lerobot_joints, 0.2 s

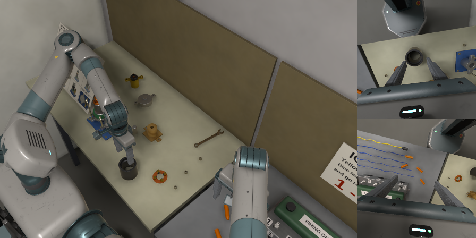R joints -7 122 26 114 -54 91 -146, 423 -429 317, 0 0 -100, 0 100 0, 128. L joints 113 26 -102 135 104 -75 101, 386 71 125, 0 0 -100, 8 100 0, 70. Torso joints 659. Base. Camera 11 -585 1202, 47 45 -76, 69 -72 1
{"right_j1.pos": -6.5, "right_j2.pos": 122.2, "right_j3.pos": 25.9, "right_j4.pos": 114.3, "right_j5.pos": -53.7, "right_j6.pos": 91.3, "right_j7.pos": -146.0, "right_grip.pos": 100, "left_j1.pos": 113.2, "left_j2.pos": 25.7, "left_j3.pos": -101.5, "left_j4.pos": 135.4, "left_j5.pos": 104.0, "left_j6.pos": -74.6, "left_j7.pos": 101.3, "left_grip.pos": 54, "t1.pos": 659.3, "forward.pos": 0.0, "left.pos": 0.0, "turn_left.pos": 0.0}

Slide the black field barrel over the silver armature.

{"right_j1.pos": -6.5, "right_j2.pos": 122.2, "right_j3.pos": 25.9, "right_j4.pos": 114.2, "right_j5.pos": -53.7, "right_j6.pos": 91.3, "right_j7.pos": -146.0, "right_grip.pos": 100, "left_j1.pos": 112.4, "left_j2.pos": 25.2, "left_j3.pos": -102.1, "left_j4.pos": 135.7, "left_j5.pos": 102.8, "left_j6.pos": -74.2, "left_j7.pos": 102.2, "left_grip.pos": 78, "t1.pos": 659.2, "forward.pos": 0.0, "left.pos": -0.1, "turn_left.pos": 0.0}
